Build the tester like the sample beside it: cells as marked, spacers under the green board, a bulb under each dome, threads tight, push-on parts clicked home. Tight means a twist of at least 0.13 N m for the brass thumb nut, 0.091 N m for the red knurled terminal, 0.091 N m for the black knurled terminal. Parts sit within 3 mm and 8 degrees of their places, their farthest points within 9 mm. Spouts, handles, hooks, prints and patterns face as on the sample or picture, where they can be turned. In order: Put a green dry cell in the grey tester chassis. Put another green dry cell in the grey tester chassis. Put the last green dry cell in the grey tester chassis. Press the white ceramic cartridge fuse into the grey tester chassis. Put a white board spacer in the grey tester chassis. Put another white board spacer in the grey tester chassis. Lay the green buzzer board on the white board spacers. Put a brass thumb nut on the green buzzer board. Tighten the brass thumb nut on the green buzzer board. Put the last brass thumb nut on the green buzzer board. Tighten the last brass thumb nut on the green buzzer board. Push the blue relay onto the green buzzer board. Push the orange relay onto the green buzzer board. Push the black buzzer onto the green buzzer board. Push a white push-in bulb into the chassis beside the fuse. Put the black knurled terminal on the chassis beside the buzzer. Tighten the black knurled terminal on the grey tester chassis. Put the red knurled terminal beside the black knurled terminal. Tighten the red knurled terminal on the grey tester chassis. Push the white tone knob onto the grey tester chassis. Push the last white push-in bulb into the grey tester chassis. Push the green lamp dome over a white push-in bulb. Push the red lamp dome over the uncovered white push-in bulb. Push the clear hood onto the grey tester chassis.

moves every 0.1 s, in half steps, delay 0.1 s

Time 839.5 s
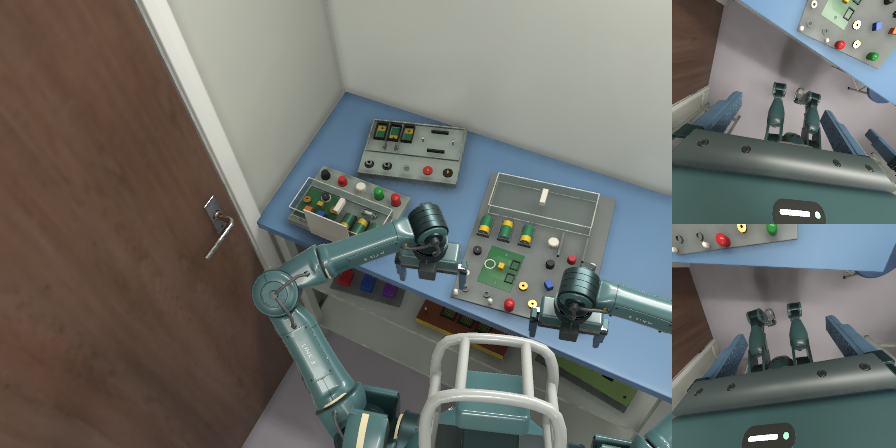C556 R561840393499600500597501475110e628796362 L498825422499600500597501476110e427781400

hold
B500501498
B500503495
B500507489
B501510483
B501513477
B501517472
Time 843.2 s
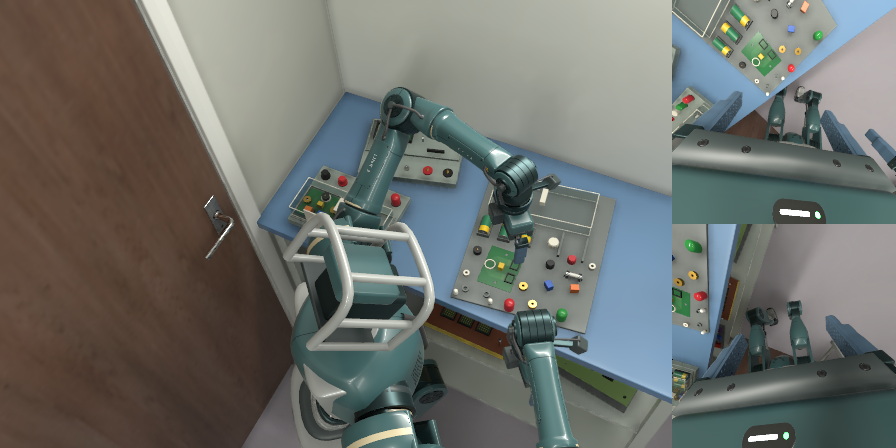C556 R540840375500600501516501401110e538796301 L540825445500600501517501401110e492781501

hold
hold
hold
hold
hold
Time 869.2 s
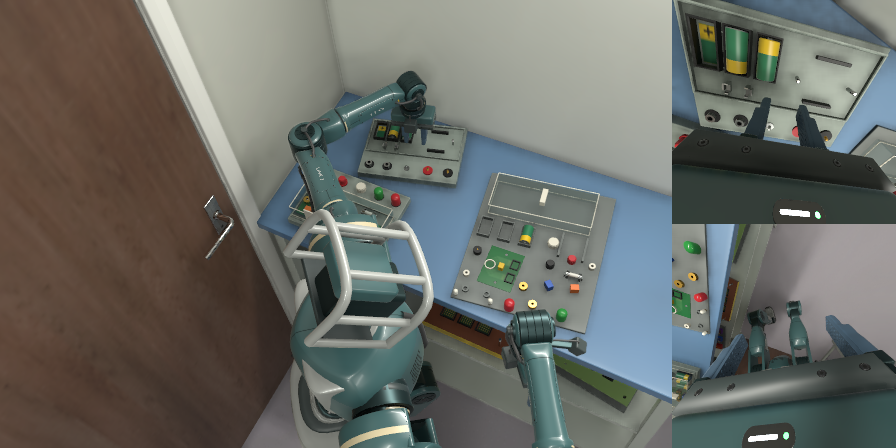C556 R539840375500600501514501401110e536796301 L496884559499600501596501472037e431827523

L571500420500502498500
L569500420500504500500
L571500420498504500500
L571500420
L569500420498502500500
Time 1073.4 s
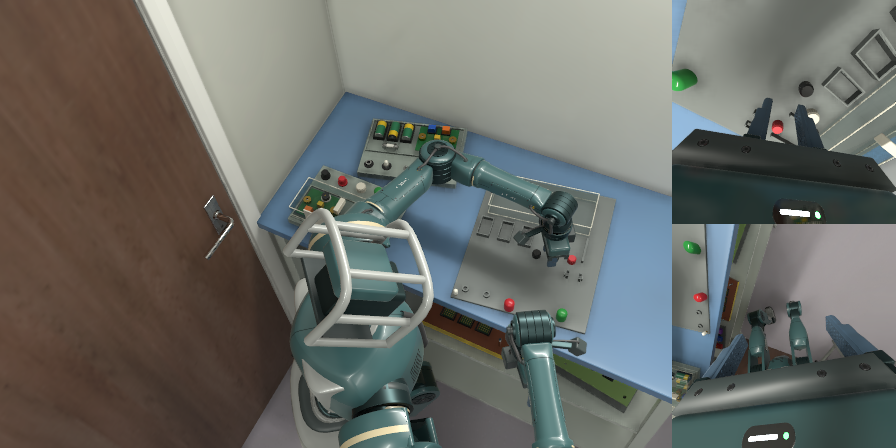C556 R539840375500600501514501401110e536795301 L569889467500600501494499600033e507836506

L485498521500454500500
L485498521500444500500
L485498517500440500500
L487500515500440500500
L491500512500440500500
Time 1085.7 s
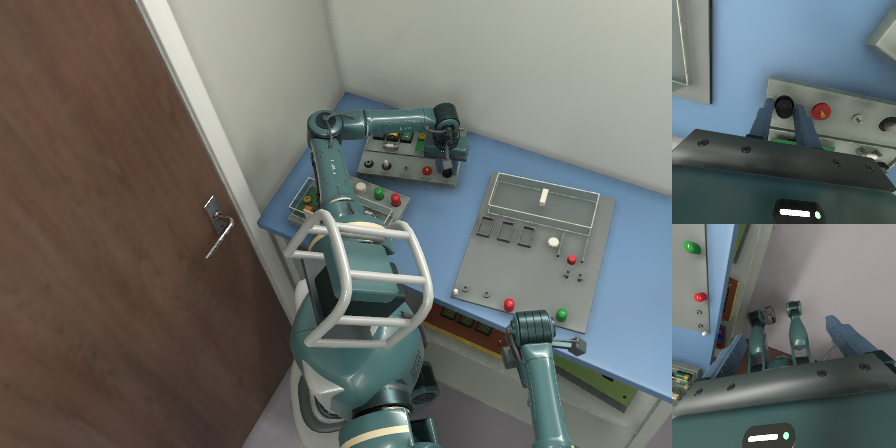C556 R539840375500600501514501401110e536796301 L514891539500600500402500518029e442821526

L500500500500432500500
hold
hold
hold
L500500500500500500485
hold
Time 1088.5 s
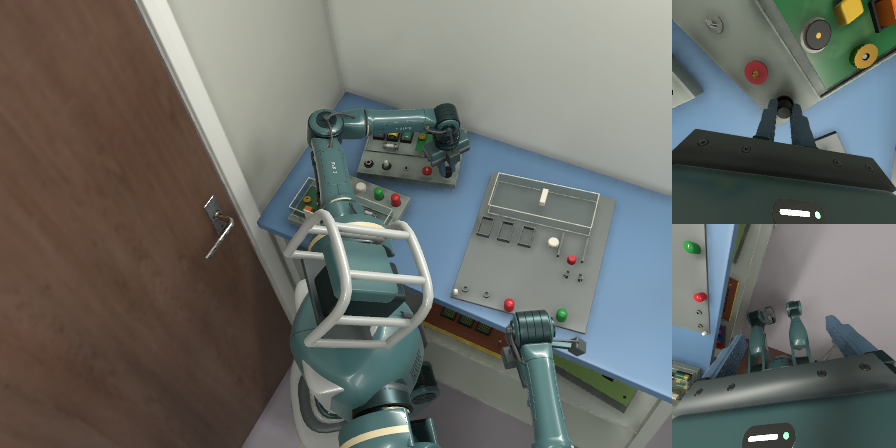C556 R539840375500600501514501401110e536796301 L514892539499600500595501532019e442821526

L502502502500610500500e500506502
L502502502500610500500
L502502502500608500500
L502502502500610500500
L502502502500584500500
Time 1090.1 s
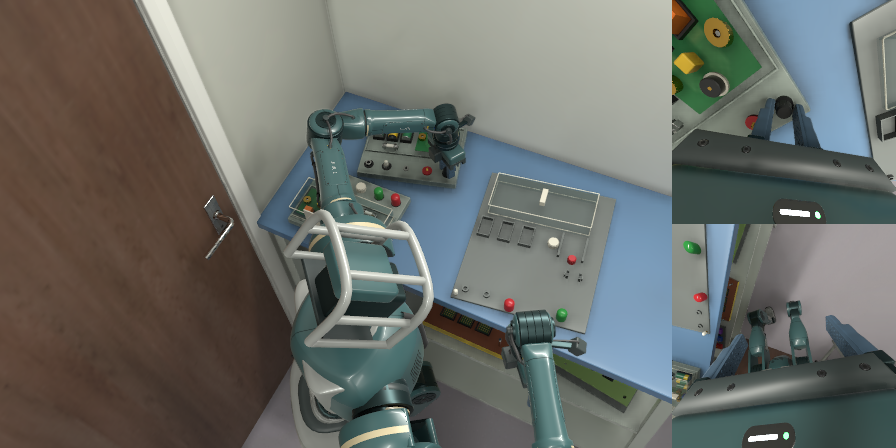C556 R539840375500600501514501401110e536796301 L514892539499600501547501412029e442821526

L500500500500496500500
L502500500500462500500
L502500500500420500500
L500502500500398500500
L500502500500392500500
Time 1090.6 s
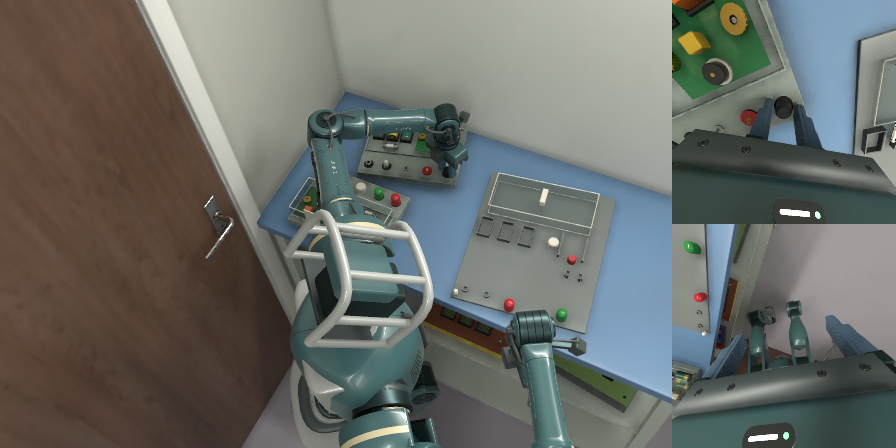C556 R539840375500600501514501401110e536796301 L514892539499600501570501429029e442821526

L500500500500390500500
L500500500500390500500
L500500500500390500500
L500500500500390500500
L500500500500390500500
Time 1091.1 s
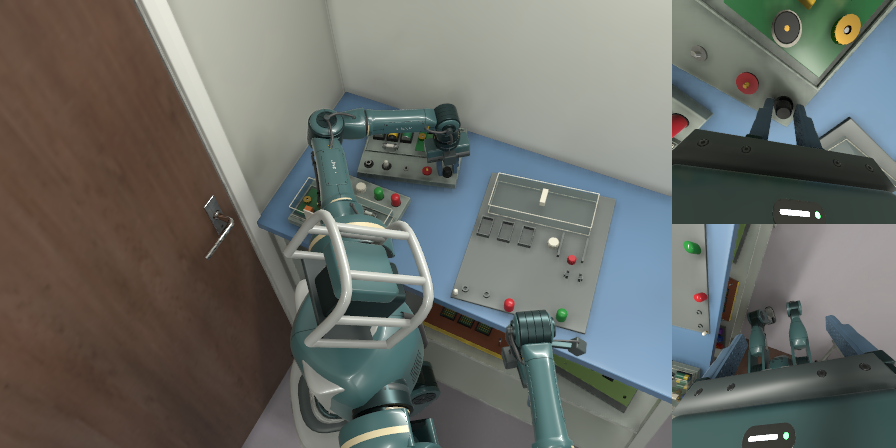C556 R539840375500600501514501401110e536796301 L514892539499600501598501521029e442821526

L500500500500392500500
L500500500500392500500
L500498500500390500500
L500498500500390500500
L500500500500390500500
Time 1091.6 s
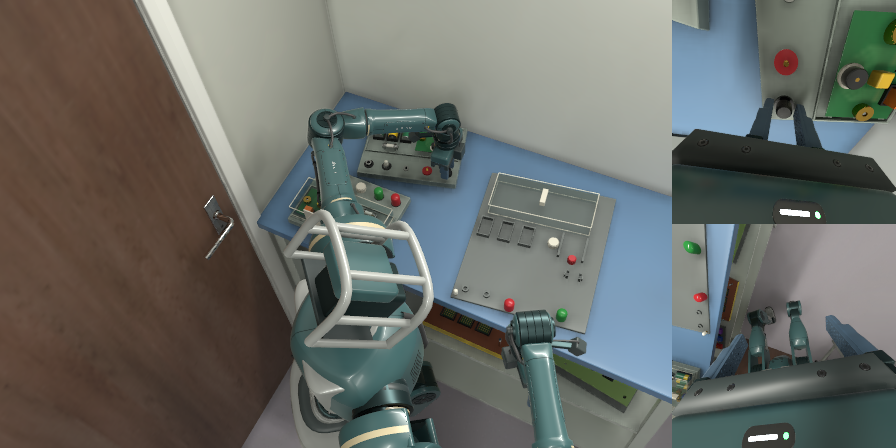C556 R539840375500600501514501401110e536796301 L514892539499600500534501594029e442820526

L500500500500392500500
L500500502502392500500
L500500500502390500500
L500500500500390500500e498506502
L500500500500392500500
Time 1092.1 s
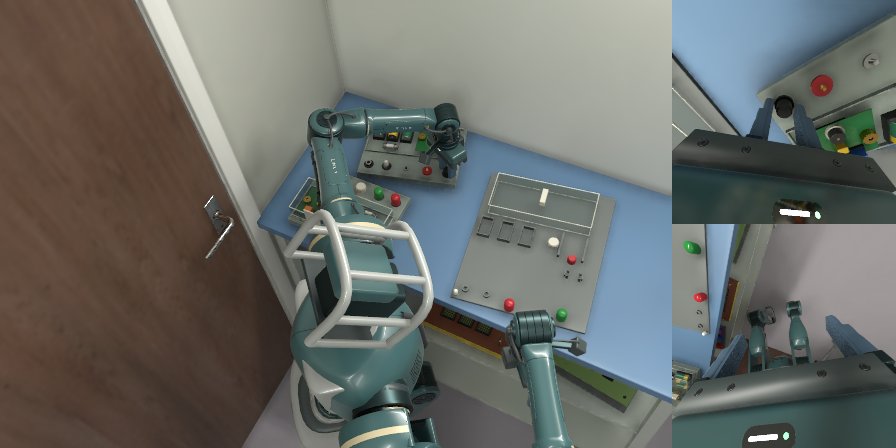C556 R539840375500600501514501401110e536796301 L514892539499600500438499579029e442820526

L500500500500392500500
L500500500500390500500
L500498500500394500500
L500500500500428500500
L500500500500470500500
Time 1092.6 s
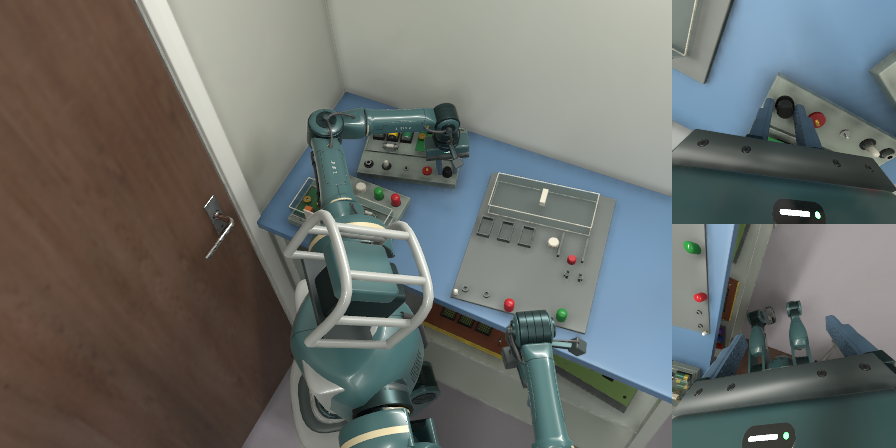C556 R539840375500600501514501401110e536796301 L514891539500600500400500491029e442820526

L500500500
L500500500500500500500
L500500500500500500485
hold
hold
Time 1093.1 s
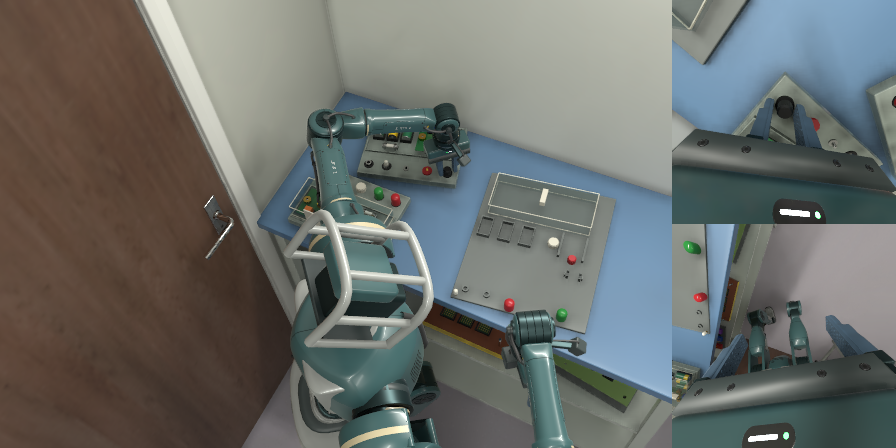C556 R539840375500600501514501401110e536796301 L514891539500600500403500477024e442820526

hold
L502500500500504500500
L502500500500536500500
L502500500500578500500
L502500500500604500500
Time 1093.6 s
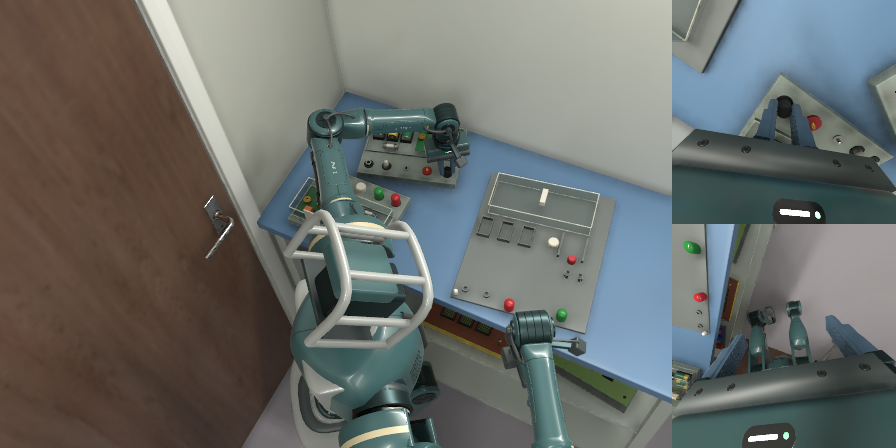C556 R539840375500600501514501401110e536796301 L514891539499600500400499495019e442820526

L502500500500610500500
L502500500500612500500
L502500500500610500500
L502500500500610500500
L502500500500610500500
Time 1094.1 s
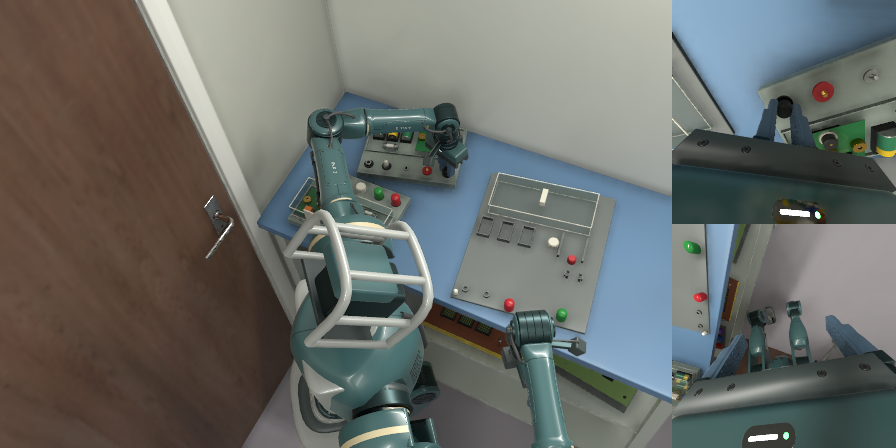C556 R539840375500600501514501401110e536796301 L514891539499600500442500582019e442820526

L502502500500610500500
L500502500500610500500
L500502500500610500500
L502502500500610500500
L502502500500608500500
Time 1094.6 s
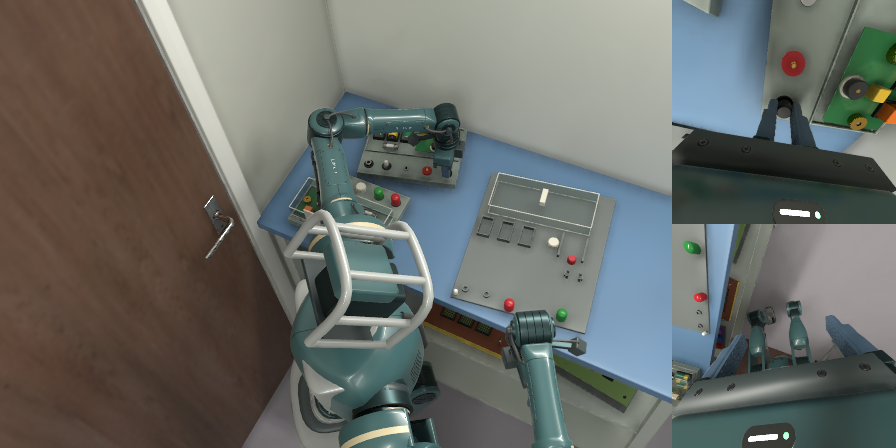C556 R539840375500600501514501401110e536796301 L514891539499600500539500592019e442820526

L502502500500610500500e500506502
L500502500500610500500
L502502500500610500500
L502502500500608500500
L502502500500610500500
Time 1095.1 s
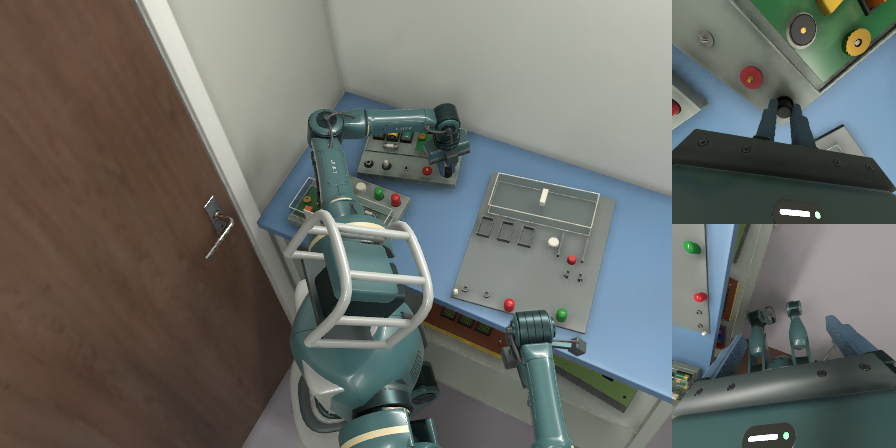C556 R539840375500600501514501401110e536796301 L514891539499600501599501516019e442821526

L502502500500610500500
L502502500500610500500
L502502500500608500500
L502502500500606500500
L502502500500574500500
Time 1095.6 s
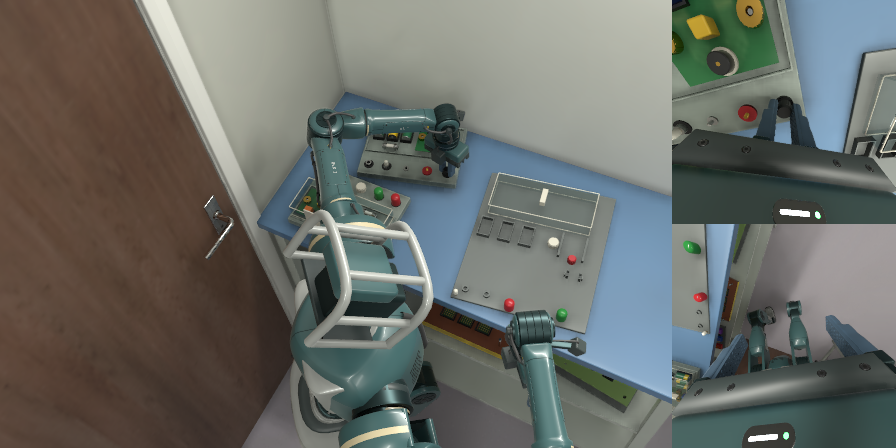C556 R539840375500600501514501401110e536796301 L514892539499600501567501426019e442820526

L502502500500532500500
hold
hold
L500500500500500500500
hold
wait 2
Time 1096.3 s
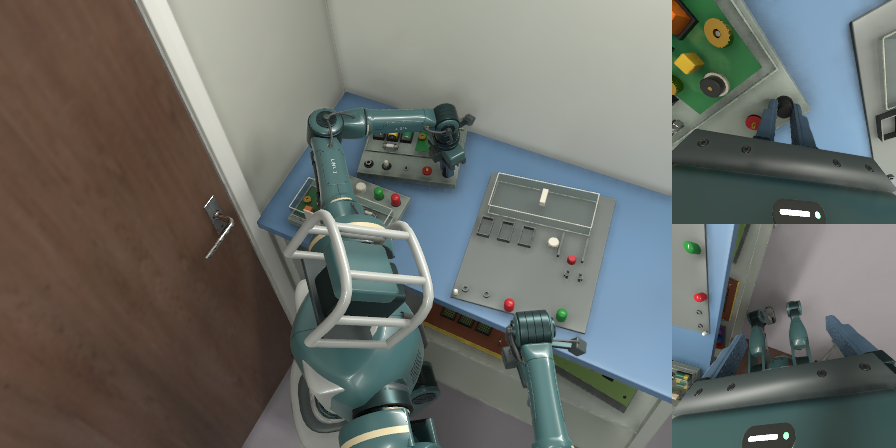C556 R539840375500600501514501401110e536796301 L514892539499600501547501412019e442820526

L500500500500500500510
hold
hold
hold
L500500500500498500500
L500500500500470500500
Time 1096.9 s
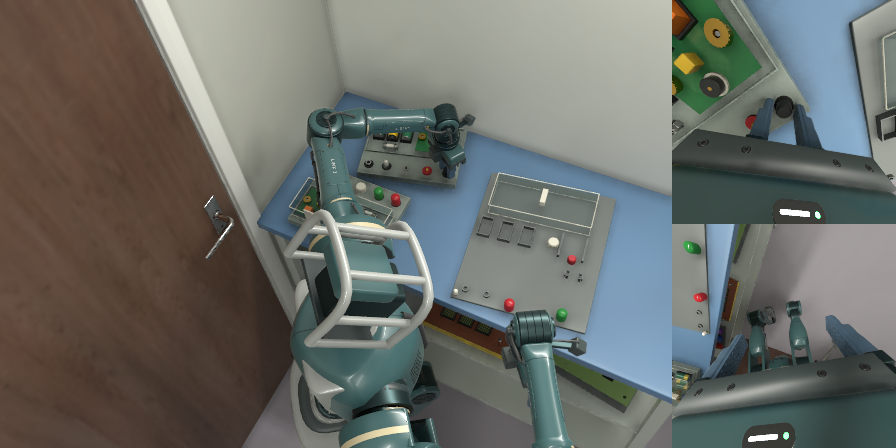C556 R539840375500600501514501401110e536796301 L514892539499600501547501412029e442820526

L502502500500428500500
L502502500500400500500
L500500500500392500500
L500498500500390500500
L500500500500390500500
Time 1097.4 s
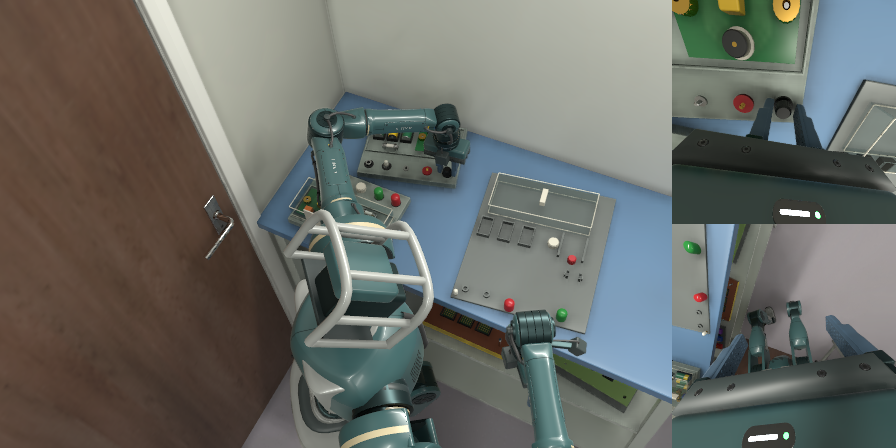C556 R539840375500600501514501401110e536796301 L514892539499600501594501467029e442820526

L500500500500390500500
L500500500500392500500
L500500500500392500500
L500500500500392500500
L500500500500390500500
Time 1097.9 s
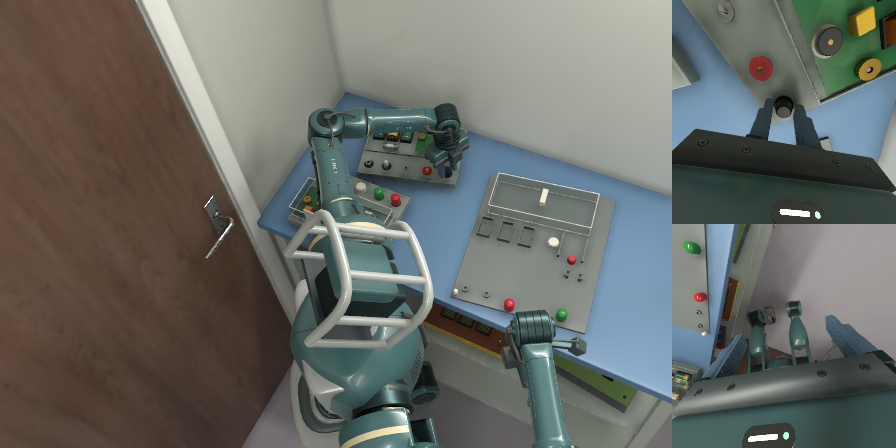C556 R539840375500600501514501401110e536796301 L514892539499600500578501562029e443820526

L500500500500390500500
L500500500500390500500
L500498500500392500500
L500498500500390500500
L500500500500390500500
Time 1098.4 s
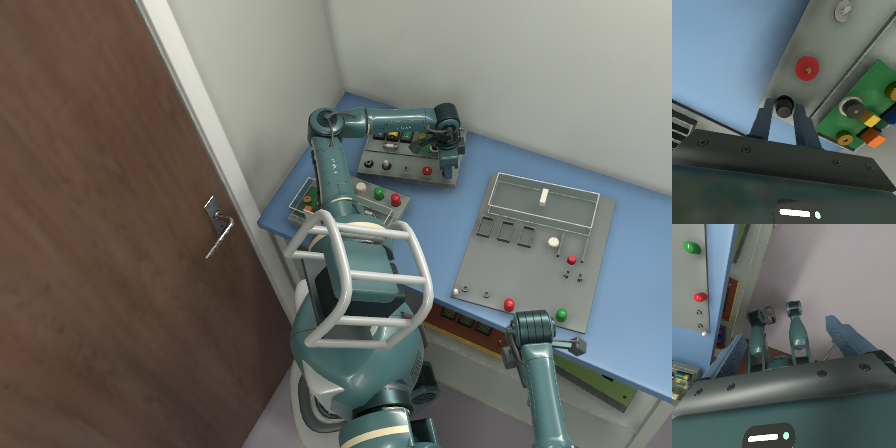C556 R539840375500600501514501401110e536796301 L514891539499600500489500599029e443819526

L500500500500390500500
L500500500500392500500e498508502
L500500500500392500500
L502500500500390500500
L498500500500392500500
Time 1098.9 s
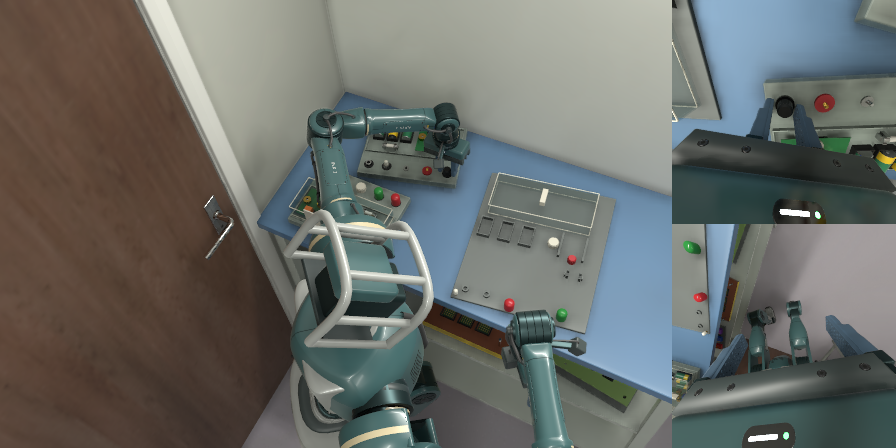C556 R539840375500600501514501401110e536796301 L514891539500600500410500543029e442820526

L500500500500392500500
L500500500500418500500
L500500500500462500500
hold
hold
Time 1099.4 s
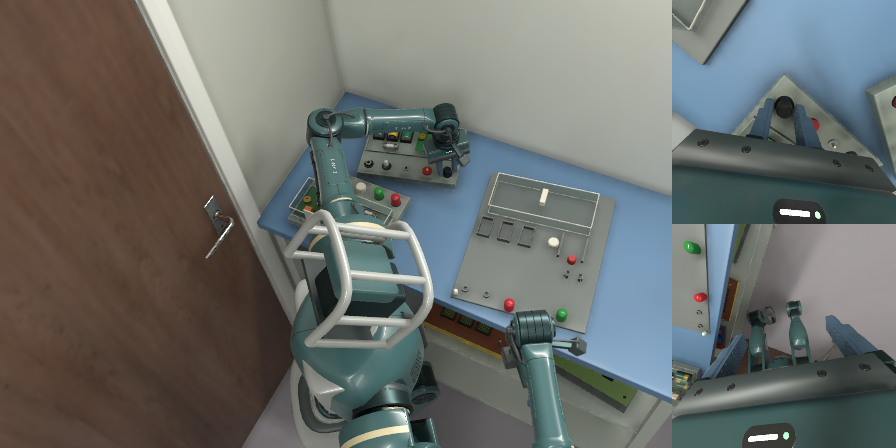C556 R539840375500600501514501401110e536796301 L514891539500600500403500477029e442820526

L500500500500500500485
hold
hold
hold
hold
L502500500500528500500
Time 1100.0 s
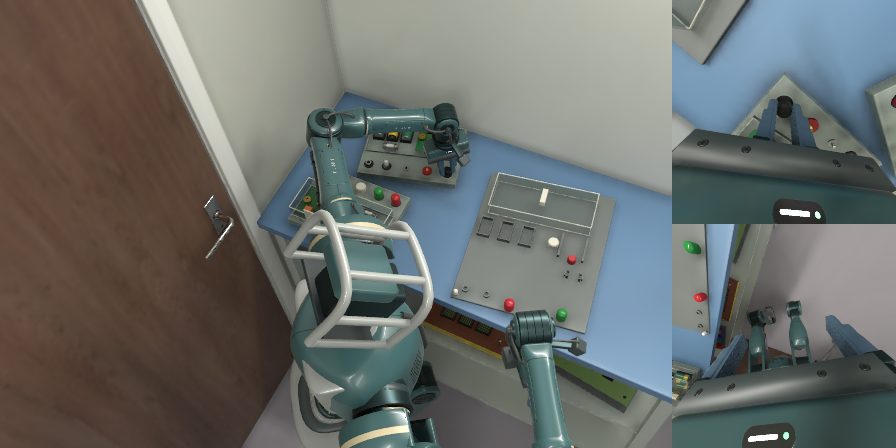C556 R539840375500600501514501401110e536796301 L514891539500600500403500477019e442820525

L502500500500572500500
L502500500500600500500
L502500500500608500500
L502500500500608500500
L502500500500610500500
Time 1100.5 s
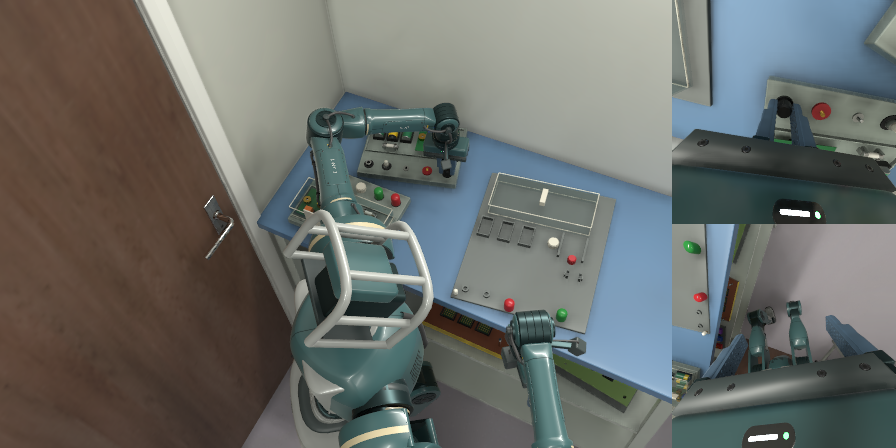C556 R539840375500600501514501401110e536796301 L514891539500600500408500540019e442820526

L502502500500610500500
L502502500500610500500
L502502500500610500500
L502502500500610500500
L502502500500610500500
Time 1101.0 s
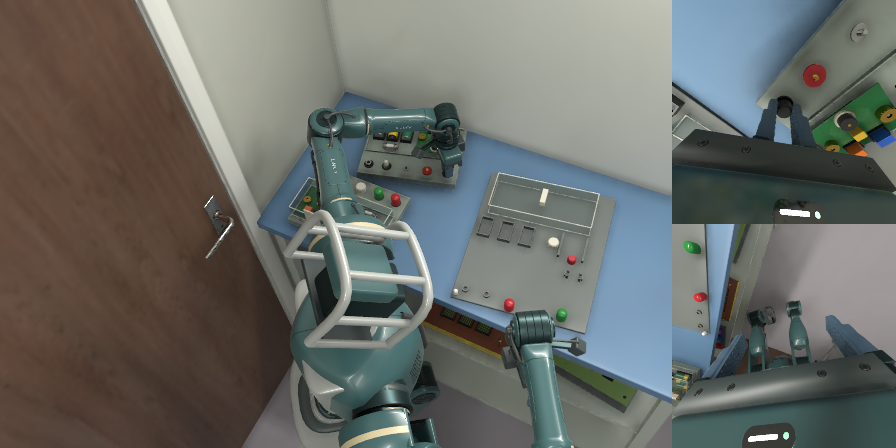C556 R539840375500600501514501401110e536796301 L514891539499600500485500599019e442820526

L502502500500610500500
L502502500500610500500
L502502500500610500500
L502502500500610500500
L502502500500610500500
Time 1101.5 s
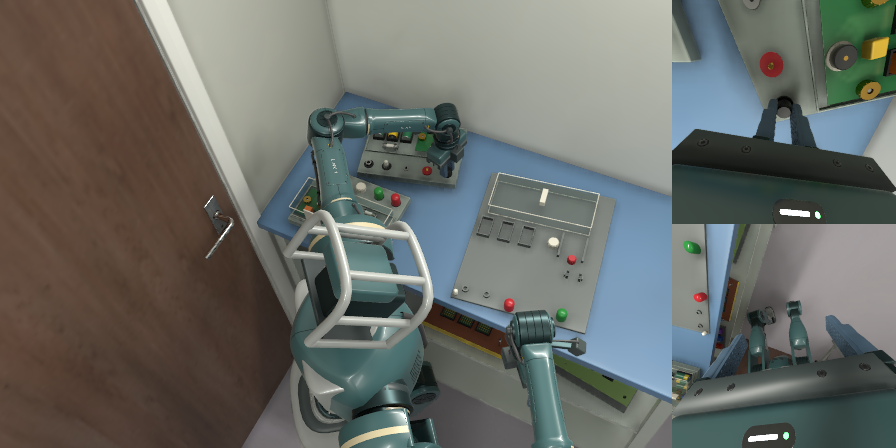C556 R539840375500600501514501401110e536796301 L514891539499600500576501565019e443820526

L502502500500608500500
L502502500500610500500
L502502500500610500500
L502502500500610500500e498508502
L502502500500610500500
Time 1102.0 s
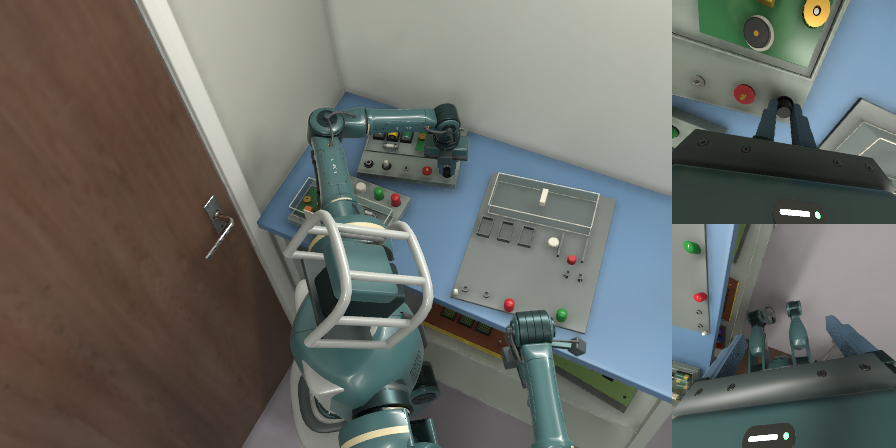C556 R539840375500600501514501401110e536796301 L514891539499600501596501471019e443819526

L502502500500610500500
L502502500500582500500
L502502500500538500500
L502502500500510500500
hold
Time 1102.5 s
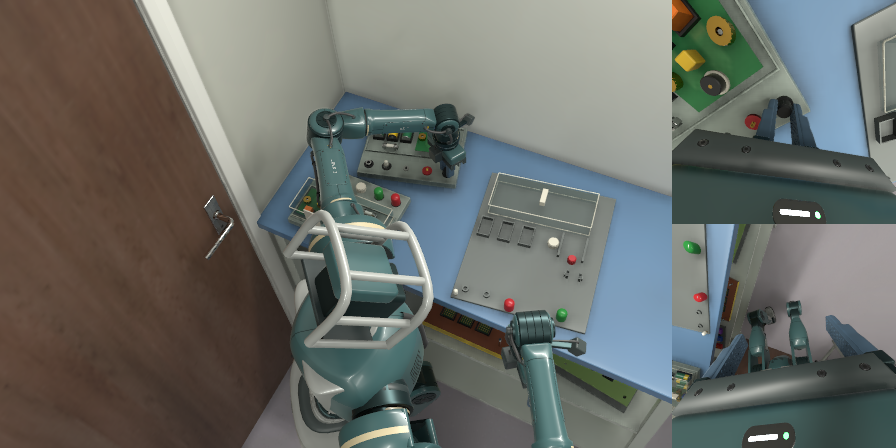C556 R539840375500600501514501401110e536796301 L514892539499600501548501413019e442820526

hold
L502502500500510500500
L502502500500516500500
L502502500500514500500
hold
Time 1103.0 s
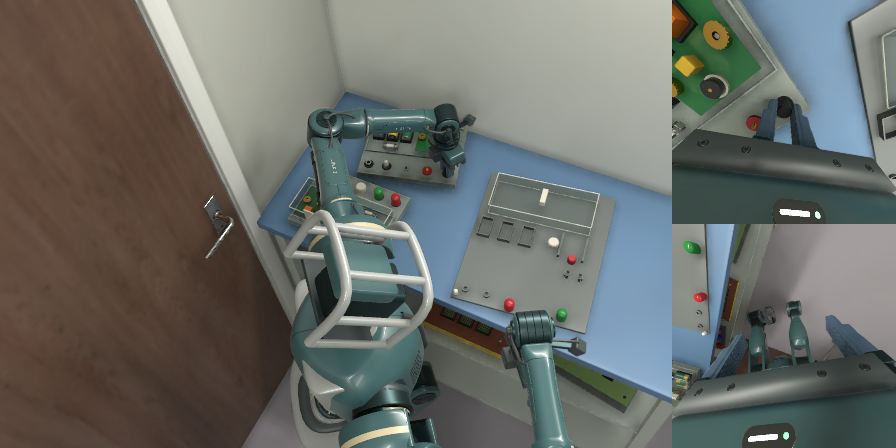C556 R539840375500600501514501401110e536796301 L514892539499600501544501410020e442820526

L500502500
hold
hold
L500502500500504500510
L500502500500504500507
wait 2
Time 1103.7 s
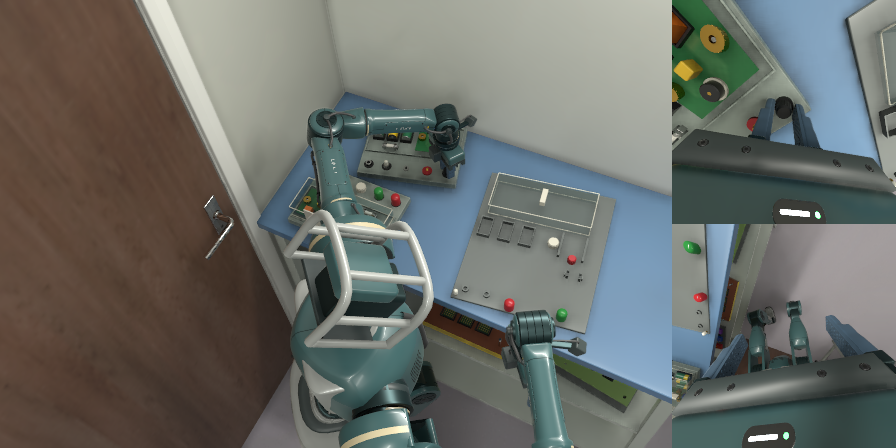C556 R539840375500600501514501401110e536796301 L514892539499600501541501409030e442820526

L500492500
L500482500
L504472496500498500507
L511466489500496500500
L526468473500486500500
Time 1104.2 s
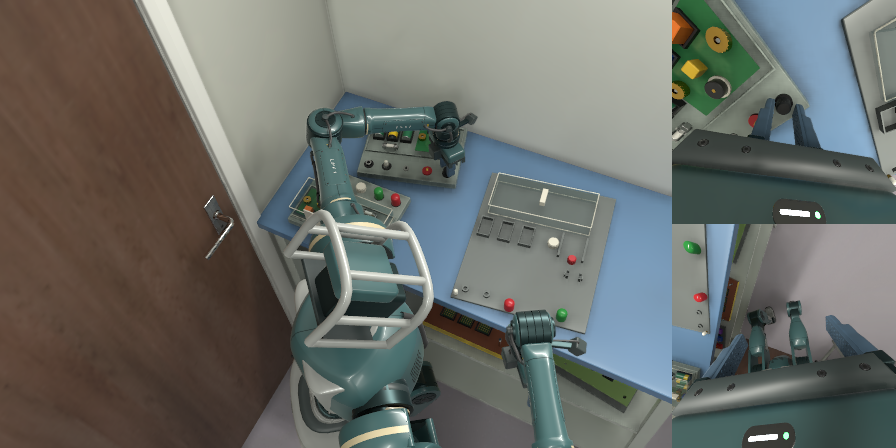C556 R539840375500600501514501401110e536796301 L514888539499600501541501409028e442820526

L545478454500470500500
L561488439498456500500
L568496430498446500500
L570500428500442500500
L572500428500440500500
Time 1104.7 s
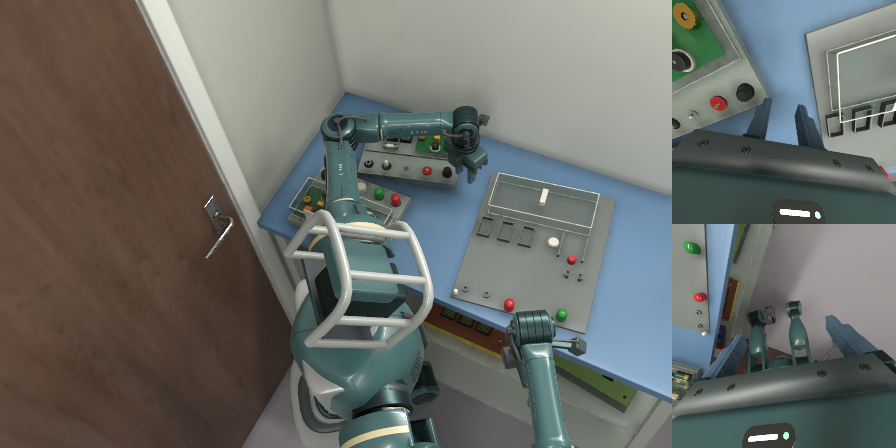C556 R539840375500600501514501401110e536796301 L527883526500600500567501425034e452828527

L572500426500440500500
L572500426500440500500e585538483
L570500428500440500500
L570500428498438500500
L570502428498438500500
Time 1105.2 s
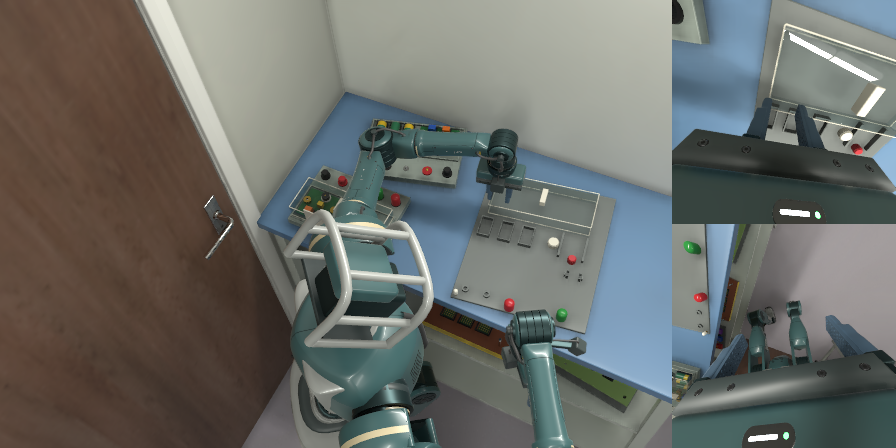C556 R539840375500600501514501401110e536796301 L546883506499600501596501472034e474840523

L572500426500440500500
L572500426502440500500
L570500428500440500500e577502454
L570502428500440498500e573494452
L570502428500440498500
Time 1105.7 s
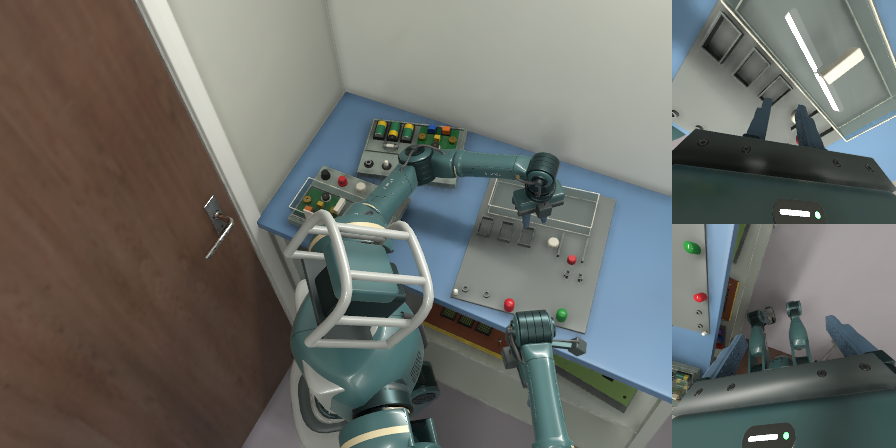C556 R539840375500600501514501401110e536796301 L565883487499600500596501527034e497845512

L568508430500438500500
L564514437500440500500
L549522451502442498500
L530528468502442498500
L515526485500450500500
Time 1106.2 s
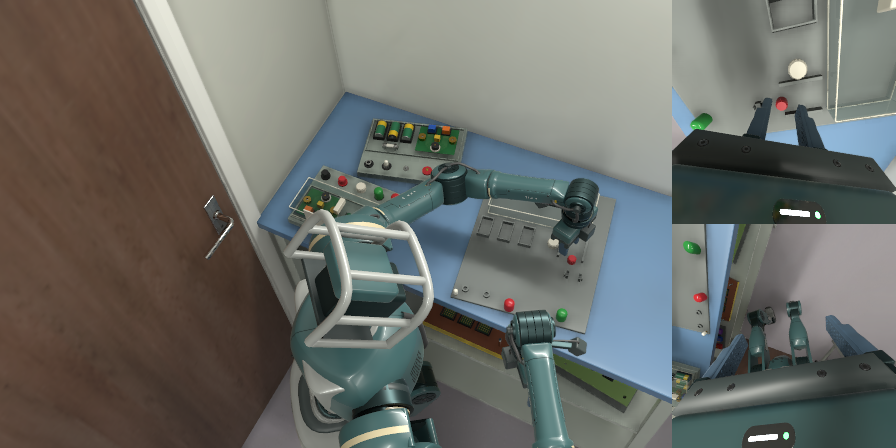C556 R539840375500600501514501401110e536796301 L582886470499600500567500574034e514845496

L506516494500466500500
L502508500500480498500
hold
hold
hold
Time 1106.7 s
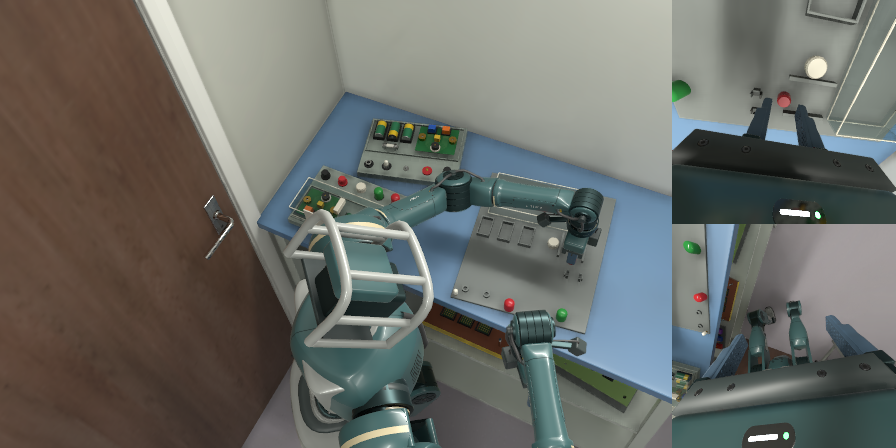C556 R539840375500600501514501401110e536796301 L584890468500600501543500590034e515848493

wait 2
L498506500
L498514500
L498524500500502502500
L500532502
L500528500500500500500
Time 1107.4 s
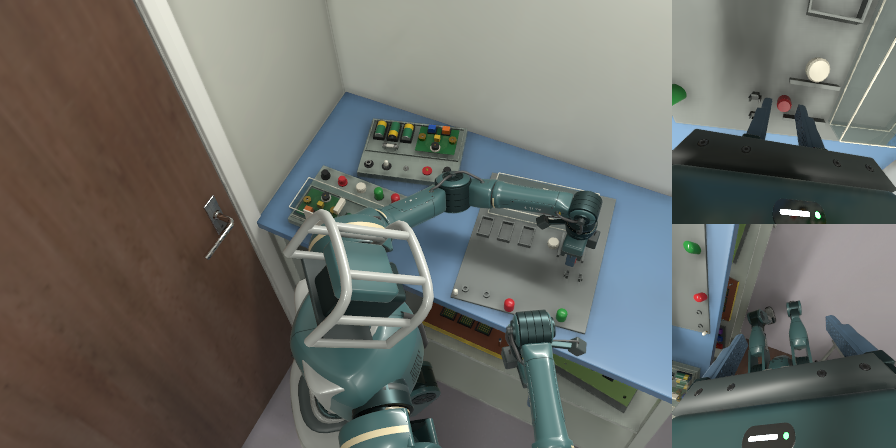C556 R539840375500600501514501401110e536796301 L584894468499600500544500590034e515849493

L500520500
L500508500
hold
L500500500500500500467
hold
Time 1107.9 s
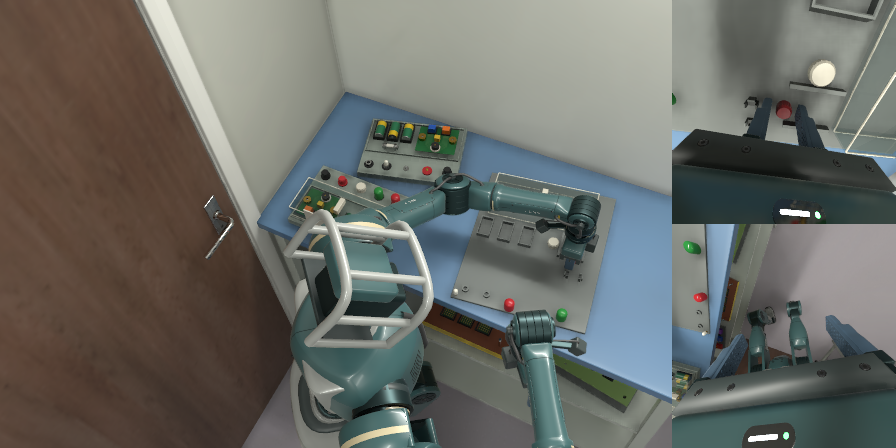C556 R539840375500600501514501401110e536796301 L584897468499600500544500590034e514850493

hold
hold
hold
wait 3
L500488500
L500474500
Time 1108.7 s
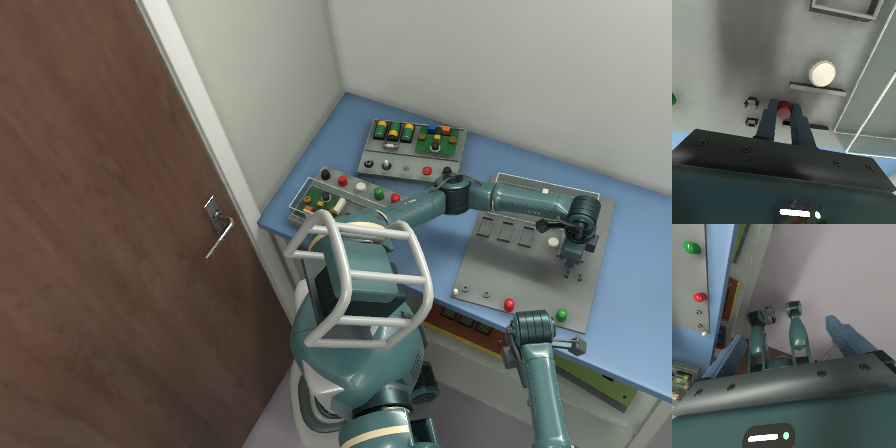C556 R539840375500600501514501401110e536796301 L584897468499600500544500590019e514850493

L496456504500498500500
L489444509500492500500
L475446525500478500500
L458456538500464500500e467480548
L445472551500452500500e452472563
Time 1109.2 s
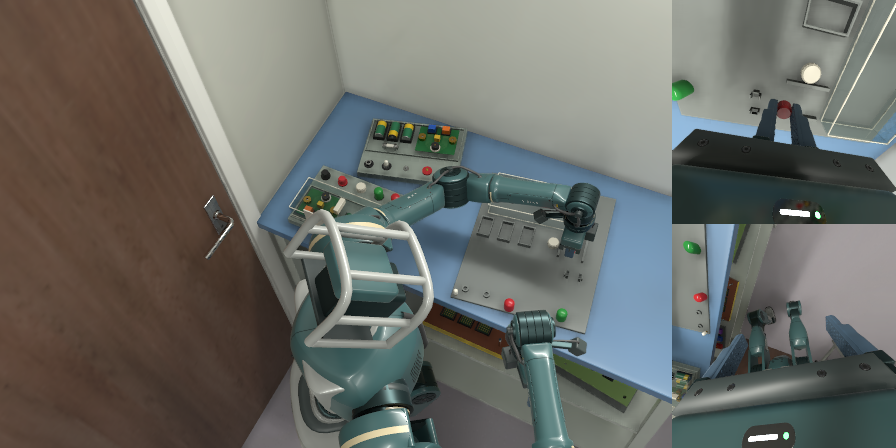C556 R539840375500600501514501401110e536796301 L581886470500600501537500593019e513846496

L437484557500446502500e442480563
R500500500 L435494558498446502500
L433500558498444502500
L433502560500444500500
L435500560500444500500
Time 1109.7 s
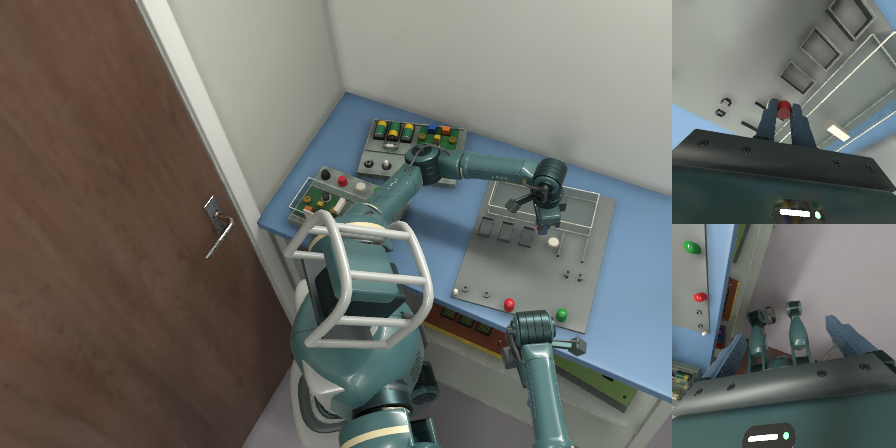C556 R539840375500600501514501401110e536796301 L565882485500600500490500600019e497843512

L435500558500446502500
L435500560500444502500
L435500560500444500500
L435500558500446500500
L433500558500446500500
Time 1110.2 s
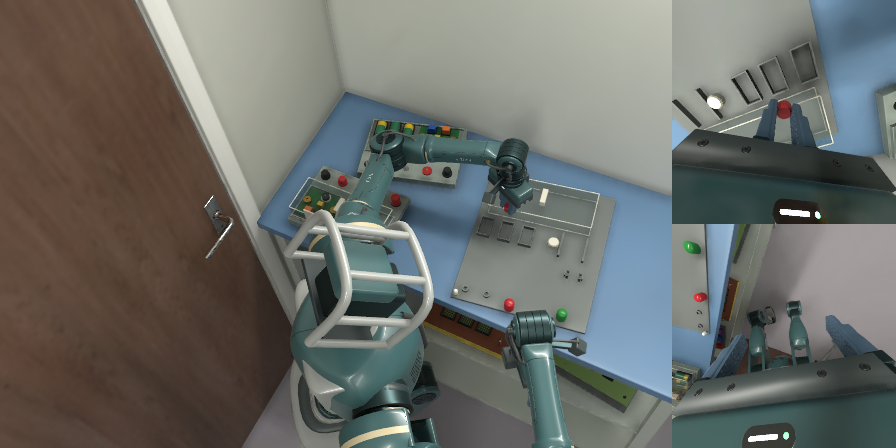C556 R539840375500600501514501401110e536796301 L547882501500600500442500581019e476840522

L435500558500444502500
L435500560500444502500
L435500560500446500500
L435500560500446500500
L435498558500444500500
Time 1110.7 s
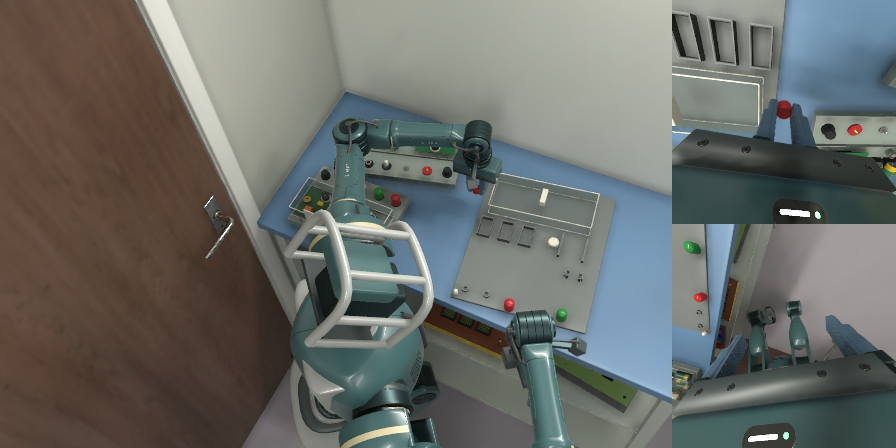C556 R539840375500600501514501401110e536796301 L529882517500600500409500542019e455830527

L435500558500444500500
L435500560500446500500
L435500560500446502500
L437500559500446502500
L445502549500446500500
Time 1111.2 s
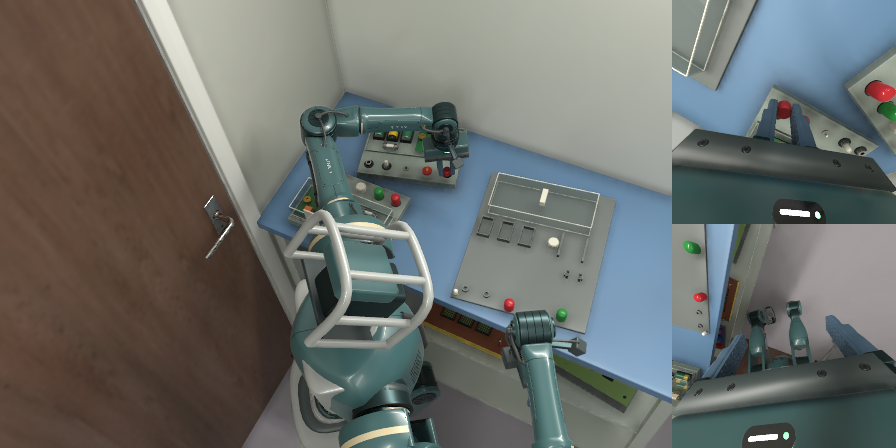C556 R539840375500600501514501401110e536796301 L511882533500600500400500491019e438815524

L456504540502450500500
L470506526502462502500
L483506515500476500500
L492504506500488500500
L498502502
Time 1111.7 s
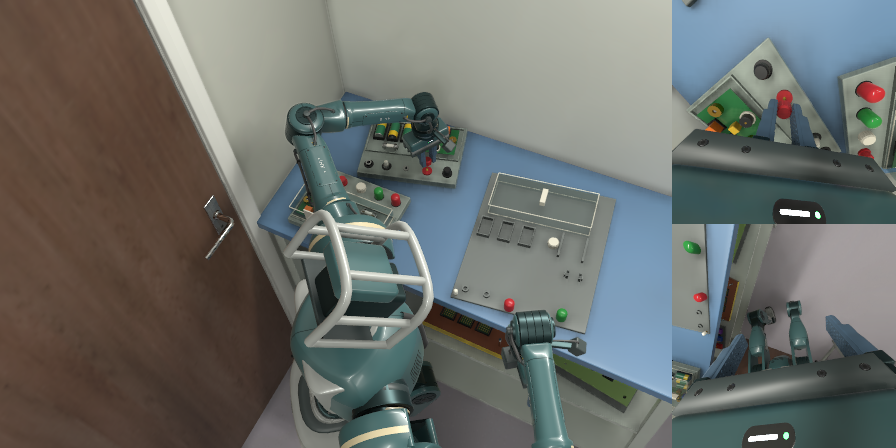C556 R539840375500600501514501401110e536796301 L501883542500600500411500453019e431809521

hold
hold
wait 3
L500506500
L500512498
L500522498
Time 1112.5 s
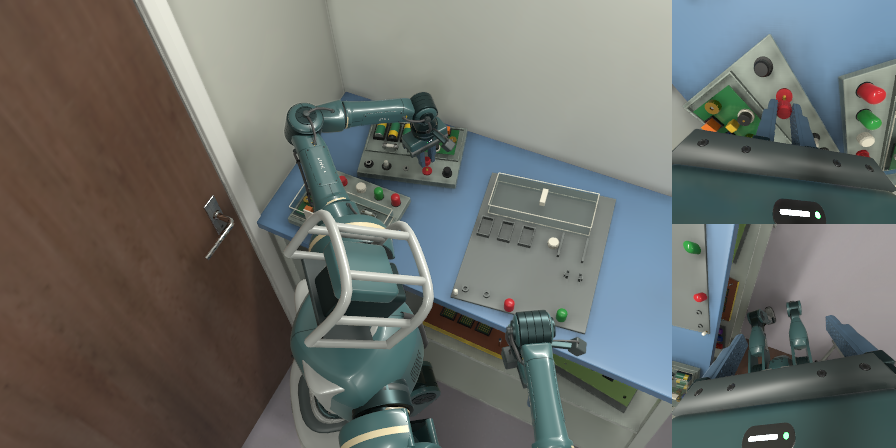C556 R539840375500600501514501401110e536796301 L501884542500600501412500452019e431809521

L500528500
L500526500
L500520500
L500514500
L500512500
